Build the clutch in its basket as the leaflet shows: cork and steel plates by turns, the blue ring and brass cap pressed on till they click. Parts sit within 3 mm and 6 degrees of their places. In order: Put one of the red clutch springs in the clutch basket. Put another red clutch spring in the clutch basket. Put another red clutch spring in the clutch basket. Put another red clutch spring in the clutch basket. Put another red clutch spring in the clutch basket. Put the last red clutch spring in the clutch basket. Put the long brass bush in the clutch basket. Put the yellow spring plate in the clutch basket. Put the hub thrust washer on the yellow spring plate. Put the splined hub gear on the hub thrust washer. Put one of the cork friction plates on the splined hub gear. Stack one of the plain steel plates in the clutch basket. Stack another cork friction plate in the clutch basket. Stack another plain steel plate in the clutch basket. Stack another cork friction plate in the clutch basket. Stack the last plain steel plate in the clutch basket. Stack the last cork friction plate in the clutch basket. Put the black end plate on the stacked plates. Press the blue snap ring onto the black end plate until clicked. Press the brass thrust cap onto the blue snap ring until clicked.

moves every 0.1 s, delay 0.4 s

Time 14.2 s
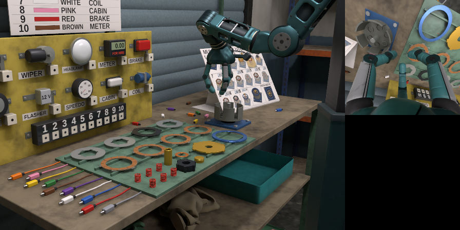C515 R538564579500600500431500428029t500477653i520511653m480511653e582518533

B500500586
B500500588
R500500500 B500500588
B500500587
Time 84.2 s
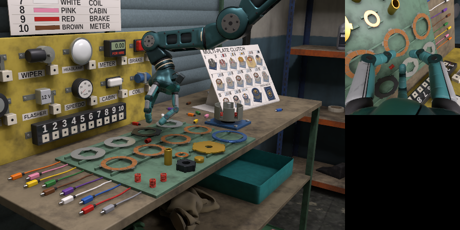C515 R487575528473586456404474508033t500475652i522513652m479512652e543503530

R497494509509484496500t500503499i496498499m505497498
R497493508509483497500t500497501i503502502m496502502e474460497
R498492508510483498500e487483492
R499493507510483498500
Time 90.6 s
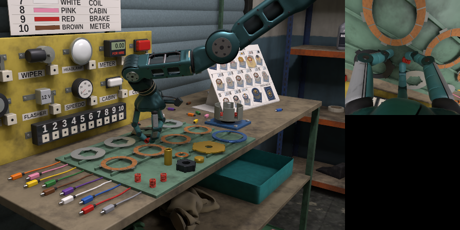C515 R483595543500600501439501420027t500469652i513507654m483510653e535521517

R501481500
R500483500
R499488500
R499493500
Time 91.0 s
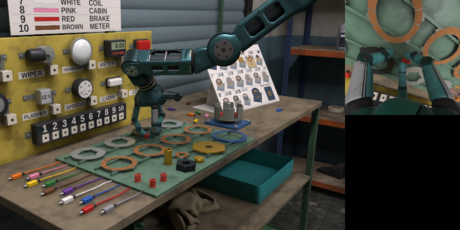C515 R483589543500600501439501420027t500469652i512507655m483510653e537523517

R500497500
hold
hold
hold
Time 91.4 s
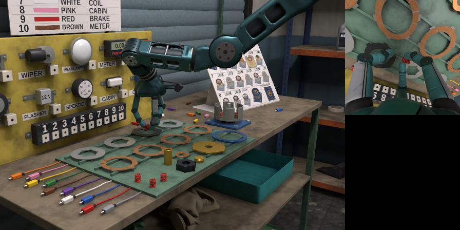C515 R483583543500600501439501420027t500469652i512507655m483510653e537523517

hold
R500491500
R500485499
R500489497502498500500
R500499493504496500500
R500506488506493499500
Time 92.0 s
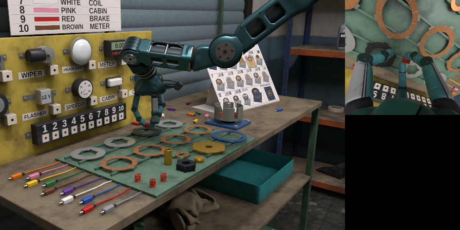C515 R483583543500600501439501420027t500469652i512507655m483510653e537523517

R500508484508491499500
R501509481510489499500
R501508480511489499500
R501508479512488500500
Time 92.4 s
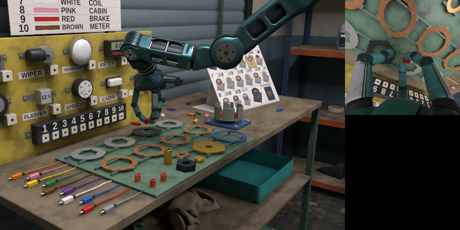C515 R483579541500600504442504418027t500469652i512507655m483510653e538525514

R500507479512487500500
R501506479512487500500
R501505479512487500500
R501504478511486501500
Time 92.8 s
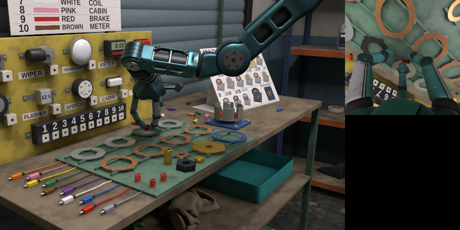C515 R483582535501599517454515413027t500469652i512507655m483510653e541528508

R501503478511486501500
R501501478512486501500
R501500478512486501500
R502500477511486502500
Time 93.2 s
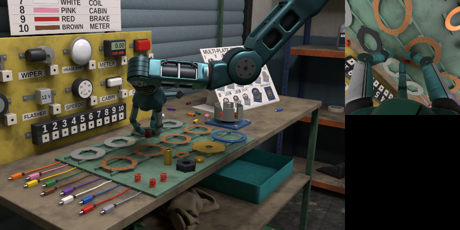C515 R483585527496594533471531409027t500469652i512507655m483510653e546532499

R502499476511485502500
R503498476511485502500
R503497475511485502500
R504497475511485503500
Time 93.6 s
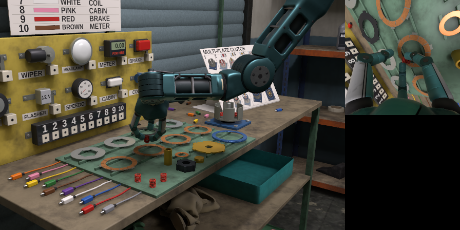C515 R483585518487587547489545412027t500469652i512507655m483510653e552536493

R504496474511485503500
R504495473511485503500
R505495473511484503500
R506494472511484504500
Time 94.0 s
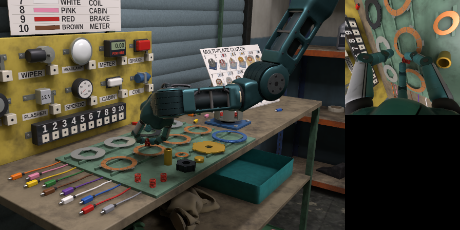C515 R484584507472577557507560421027t500469652i512507655m483510653e562541487

R507494472511484504500
R507494474510486503500
R506495479508488503500
R504497486505492502500
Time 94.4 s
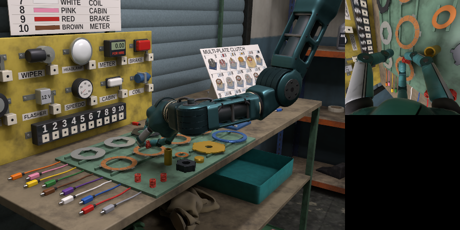C515 R485582496455566560521573435027t500469652i512507655m483510653e570544485

R502499492503495501500
R501507496
R501516499
R500520500
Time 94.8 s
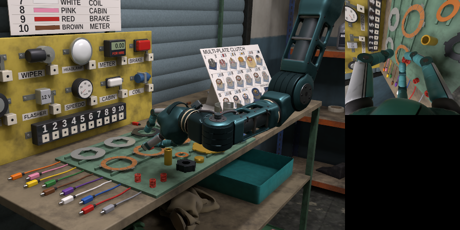C515 R487579486441556558528582450027t500469652i512507655m483510653e575545484

R500520500
R500519500
R500519501
R500512500
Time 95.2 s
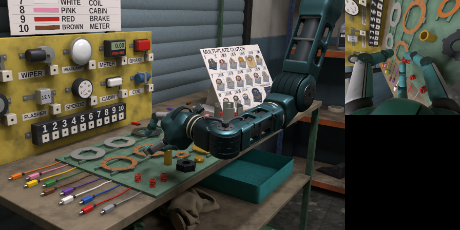C515 R488583484439555558529583452027t500469652i512507655m483510653e575545483

hold
hold
hold
hold
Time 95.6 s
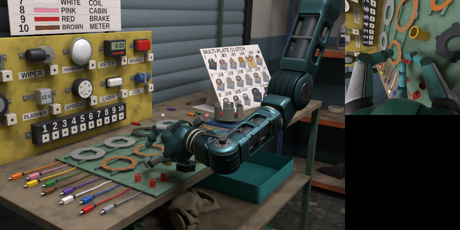C515 R488591484439555558529583452027t500469652i512507655m483510653e572543481

R500503501
R500506501
R500505500
R500503500
hold
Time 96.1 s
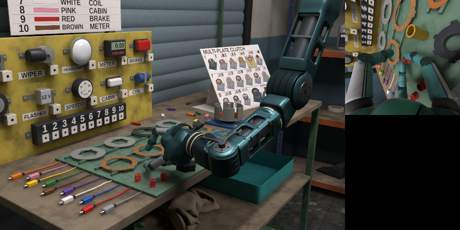C515 R488591484440555558529583452027t500469652i512507655m483510653e572543481

hold
R500500500
hold
Ri503502500m497502500
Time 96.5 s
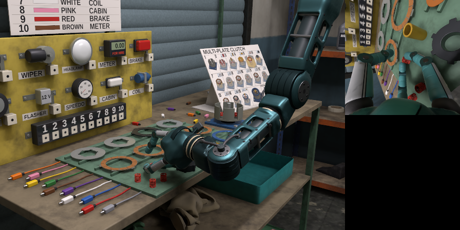C515 R488593484440555558529583452027t500469652i512507655m483510653e571542480

hold
hold
Ri503502500m497502500
Ri503502500
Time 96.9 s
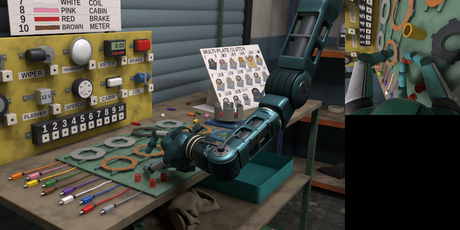C515 R488593484440555558529583452027t500469652i512507655m482510653e571542480

hold
Ri503502500
hold
Ri503502499
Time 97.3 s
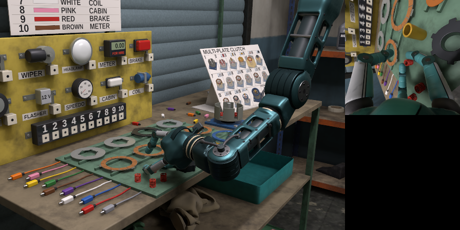C515 R488593484440555558529583452033t500469652i516509654m479512653e571542480

hold
Ri503502499
hold
Ri502501499
Ri503502499
R500495500
R500490500
R501485501
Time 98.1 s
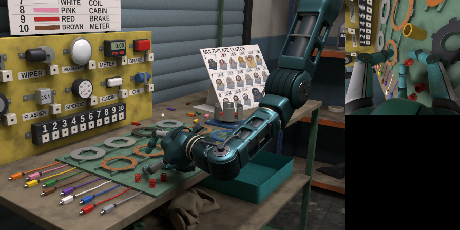C515 R488593484440555558529583452037t500469652i521512653m478513653e571542480

R501484501i499500500
R500487500
R499491499
R500496500
hold
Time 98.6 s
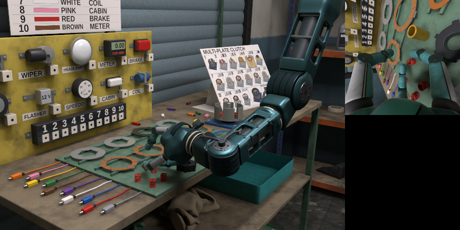C515 R488589484440555558529582451039t500469652i524514652m478513653e574544482

hold
Ri499500500
hold
hold
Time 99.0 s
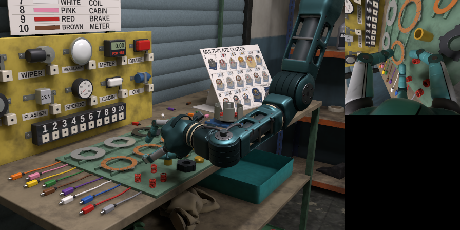C515 R488586484440555558529583452039t500469652i523513652m478513653e574545483

R500491500
R500483500
R500479500
R500479500
R500479500
R500481501
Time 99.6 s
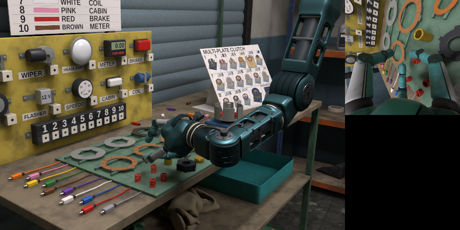C515 R488583484440555558529583452038t500469652i522513652m478513653e575545484

R499489502498502500500
R499498504495504499500
R498503506492507498500
R498505508490509497500
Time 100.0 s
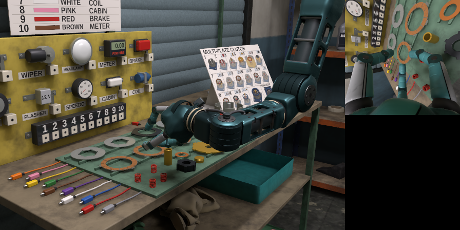C515 R488575484440555558529582451038t500469652i522513652m478513653e577546485

R498506508488511497500
R499506507487512496500
R499505506486511496500
R499505505486511496500
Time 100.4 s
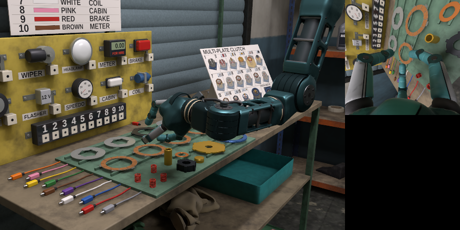C515 R487574486445561557527578443038t500469652i522513652m478513653e574545485

R499504503486511496500
R499503502486511495500
R499502501486510495500
R499502499486510495500
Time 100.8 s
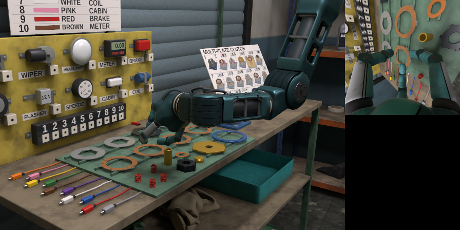C515 R487577489457574552520564426038t500469652i522513652m478513653e569543484

R499501498486509496500
R498499498486509496500
R498497497486509495500
R498496496486508495500
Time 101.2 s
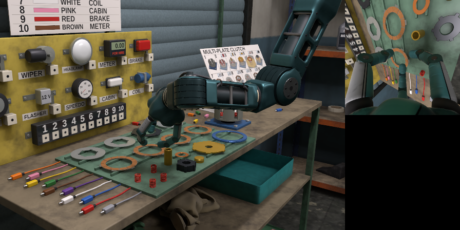C515 R487578489469586541511546412038t500469652i522513652m478513653e563540484

R498495495487507495500
R498495495487507496500
R498496496491505497500
hold
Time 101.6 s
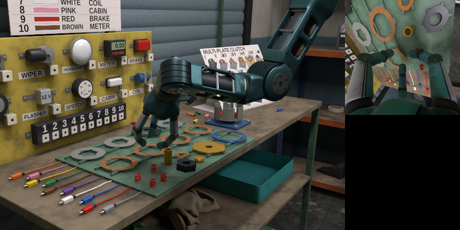C515 R487578487479594526502527404038t500469652i522513652m478513653e557537485

R500500500499500499500
R500500500
hold
hold
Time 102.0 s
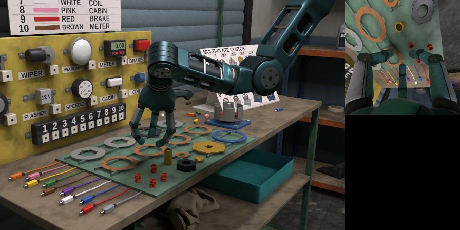C515 R486577485485598513495513401038t500469652i522513652m478513653e553535485

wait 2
R500501500e501495501
Re502491501
Re503487501
Re503485501
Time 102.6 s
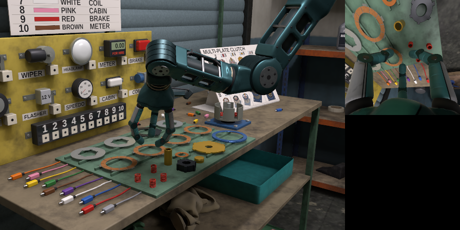C515 R486577485486598513495512401038t500469652i522513652m478513653e553535486

Re502482501
Re502481501
Re502480501
Re501480501
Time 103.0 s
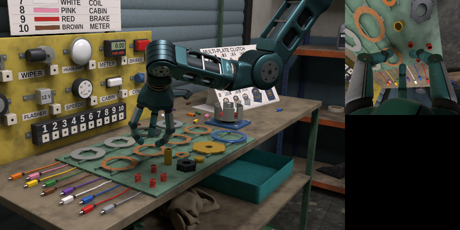C515 R486577485486598513495512401038t500469652i522513652m478513653e554530486

Re500482500
R500499500e500484500
Re500487500
hold
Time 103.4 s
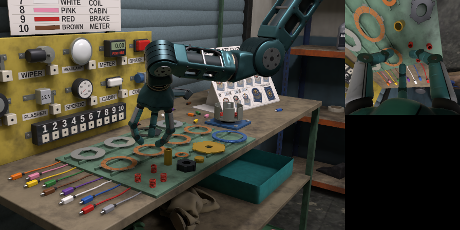C515 R486577485486598513495512401038t500469652i522513652m478513653e554522486

Re500495500
hold
hold
hold
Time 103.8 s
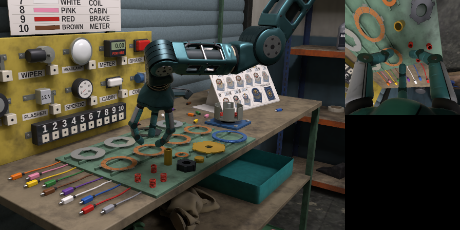C515 R486577485486598513495512401038t500469652i522513652m478513653e554517486

hold
R501503499498498499500t500503500i498499500m502499499
R500508497495495498500t500504500
R499512496491491496500t500504500
R499513494489488495500t500504500
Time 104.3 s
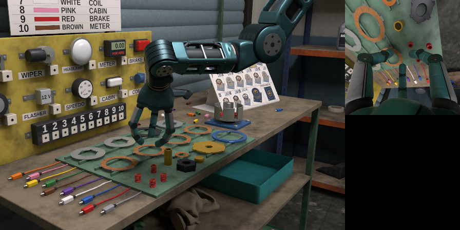C515 R486577485486598513495512401038t500469652i522513652m478513653e554516486

R499512495491490496500t500504500
R500511496494493497500t500501500i498499500m502499500
R500508498t500504499i494496498m507496498
R500505499t500501500i499500500m501500500
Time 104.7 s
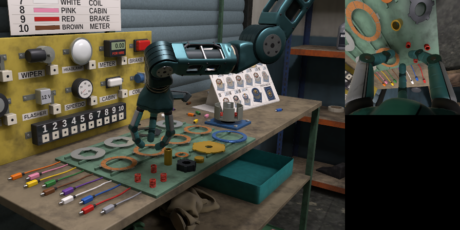C515 R486581483489599503504504400033t500473652i520512652m480512652e554517488

R500502500499500500500t500505498i496498498m504498498
Rt500500501i503502501m497502501
R500500501500500500500
hold
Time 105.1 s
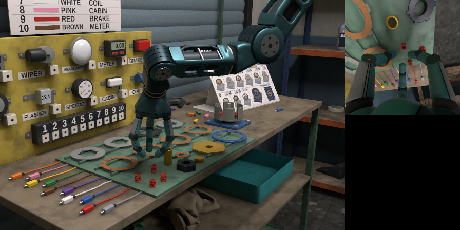C515 R486585482493600495513496401025t500477652i517510651m483510651e554517489

hold
hold
R502503499
R503507500
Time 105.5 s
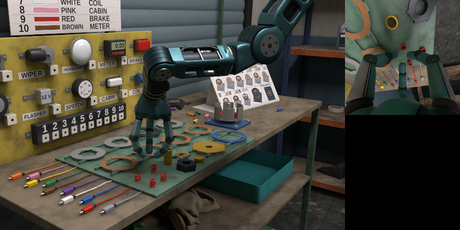C515 R486585482493600494513495401027t500477652i519511652m481511652e554517489

R502512500
R501514500
R500513500
R500512500
R499509500
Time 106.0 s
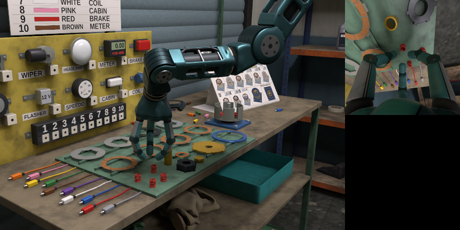C515 R487587482493600495513496401029t500477653i520511652m481511652e554517489

R500506500
hold
hold
R500500500
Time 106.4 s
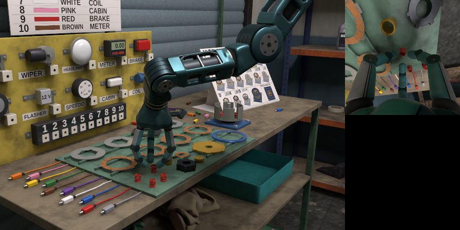C515 R487593482493600495513496401029t500477653i520511652m481511652e553516489

hold
hold
Rt500504501i497498501m497502500
hold
Rt500505500m496502500
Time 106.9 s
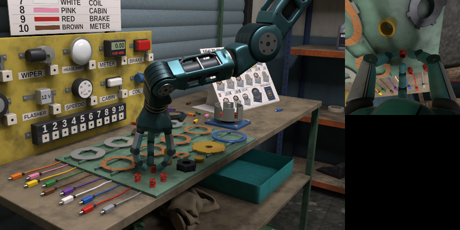C515 R487594482493600495513496401029t500477653i520511652m481511652e552515488

Rt500504499i497498500m496502500
Ri497498500m496502500
Rm496502500
Rt500502499i497498500
hold
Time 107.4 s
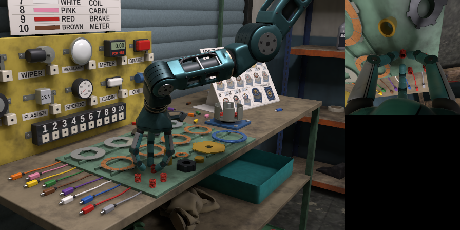C515 R487593482493600495513496401026t500482653i516510653m477513652e552515488

Rt500503499
Rt500504499i497498500
hold
hold
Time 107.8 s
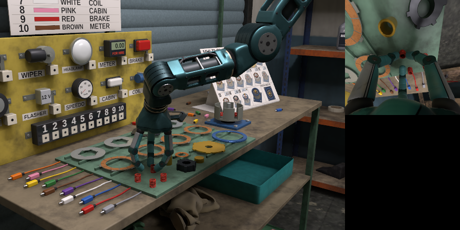C515 R487593482493600495513496401026t500483653i515509654m473515652e552515488

R500497500
R500492500
R500486500
R501482501
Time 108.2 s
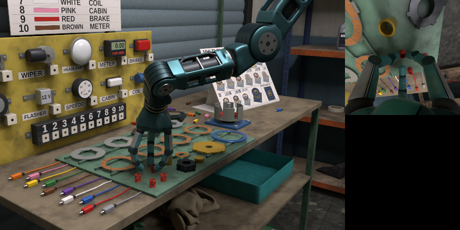C515 R487593482493600495513495401026t500485653i515509655m473516652e552515488

R503478507500501500500
R507477515500503500500
R512477526500507500500
R517478535500509500500
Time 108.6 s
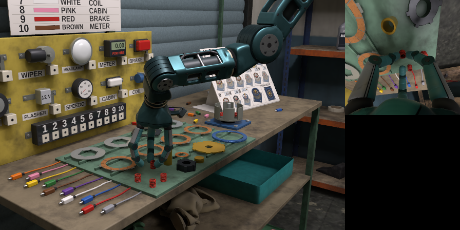C515 R487588482493600495513495401026t500485653i515509655m473516652e554517489

R520481544499512499500
R523485549499513499500
R524489551500515499500
R524492551500515499500
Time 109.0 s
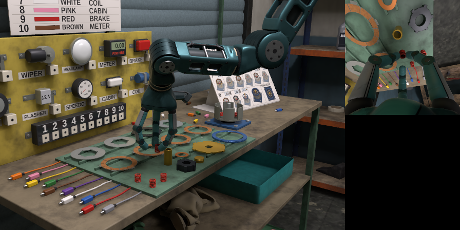C515 R490580489492600495506496400026t500485653i515509655m473516652e558520492

R524494551500515499500
R524495552500515500500
R524497552500516500500
R524498552500516499500
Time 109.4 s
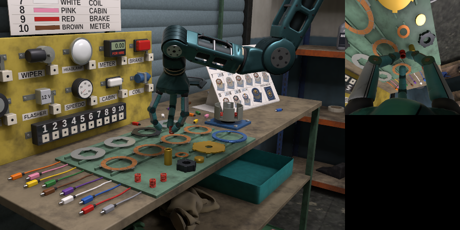C515 R501574512492600495484494401026t500485653i515509655m473516652e568526503

R524498551500516499500
R524498551501516500500
R524499551501517500500
R523500551500517499500
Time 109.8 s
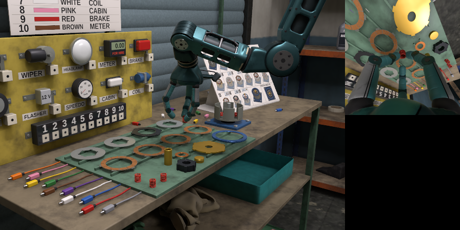C515 R510572531491600496466493406026t500485653i515509655m473516652e573527508

R523500551500516499500
R524500551500516500500
R524500551500516500500
R524500552500516500500
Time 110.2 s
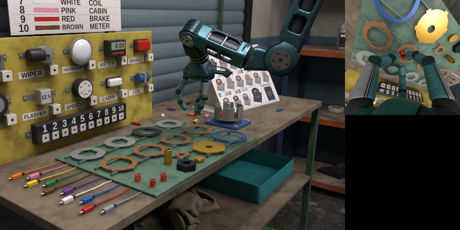C515 R521572554491600498442493419026t500485653i515509655m473516652e575528516

R524501551501515500500
R524501551501515500500
R523501551500514499500
R523502550500514499500
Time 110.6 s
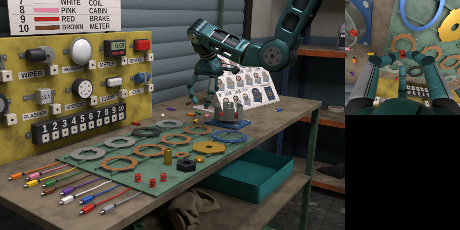C515 R531572576490600499425492434026t500485653i515509655m473516652e575526525

R521503546500512500500
R519503539501510500500
R513503528501507500500
R508504517501505500500
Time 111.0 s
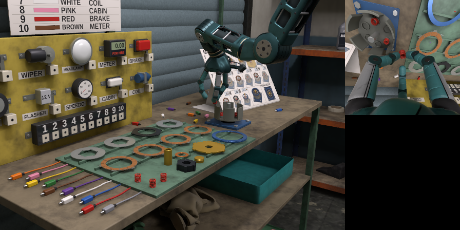C515 R541572597490600500413492451026t500485653i515509655m473516652e573521538

R503504507
R501503502
hold
hold
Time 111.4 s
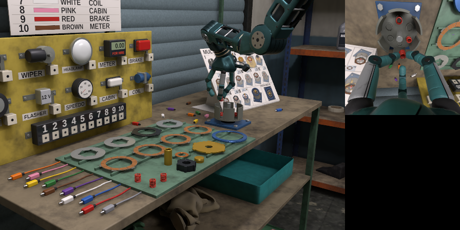C515 R547574609490600501408491461026t500485653i515509655m473516652e573517546

hold
hold
hold
hold
hold
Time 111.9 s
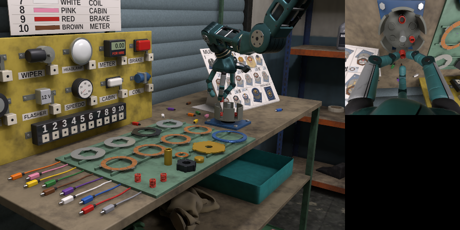C515 R547575610490600502408492461026t500485653i515509655m473516652e573516547

R500508500499500501500
R499516499498500501500
R499520500
R499518500
R500514500
R500509500
R500506500
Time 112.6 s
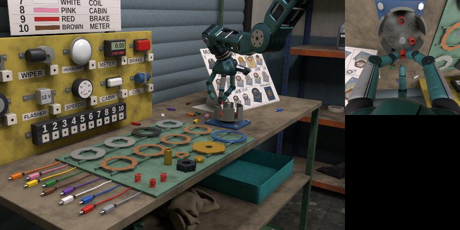C515 R547579610489599500408490462026t500485653i515509655m473516652e573516548

R500505500
hold
R500502500
hold
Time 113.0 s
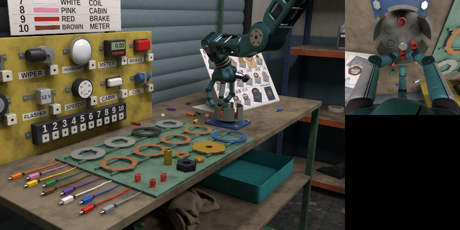C515 R547584610489599500408490461026t500485653i515509655m473516652e572515548

hold
hold
R500502500
R500503500
